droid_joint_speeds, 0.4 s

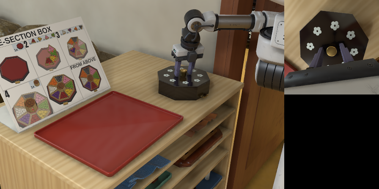R joints 82 95 -85 128 -96 87 74, 649 -139 74, 22 -11 -97, -46 -89 0, 47. Torso joints 615. Base. Camera -80 922 630, 59 -66 -46, -74 -67 1

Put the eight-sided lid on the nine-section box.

[0.01, 0.03, 0.05, 0.01, 0.06, 0.03, 0.00, 0.55, 0.000, 0.000, 0.000, 0.000]
